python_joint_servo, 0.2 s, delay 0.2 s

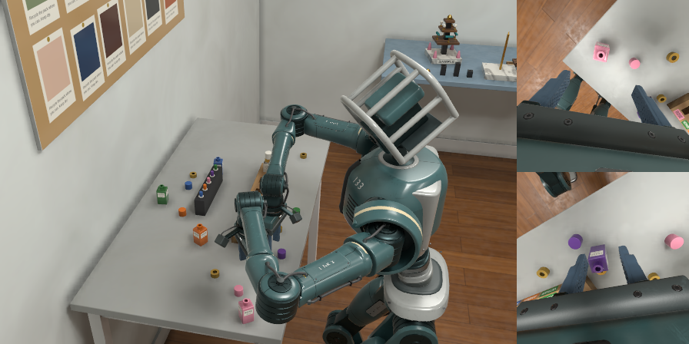R joints 93 19 -101 111 -91 79 -75, 358 -15 97, 0 0 -100, 23 97 0, 48. L joints 93 53 -86 122 -85 94 -76, 376 192 175, 0 0 -100, 57 -82 0, 95. Torso joints 393. Base. Camera 100 1306 1208, 19 -82 -54, -98 -22 0
right.servo_j([1.627, 0.326, -1.767, 1.938, -1.582, 1.387, -1.307])
right.gripper.move(0.048)
left.servo_j([1.620, 0.928, -1.503, 2.132, -1.487, 1.646, -1.329])
left.gripper.move(0.095)
torso.move(0.393)
base.move(0.000, 0.000, 0.000)

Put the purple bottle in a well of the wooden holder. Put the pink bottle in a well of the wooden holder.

right.servo_j([1.629, 0.394, -1.771, 1.888, -1.573, 1.387, -1.424])
left.servo_j([1.522, 0.962, -1.630, 2.103, -1.642, 1.501, -1.391])
left.gripper.move(0.048)
torso.move(0.390)
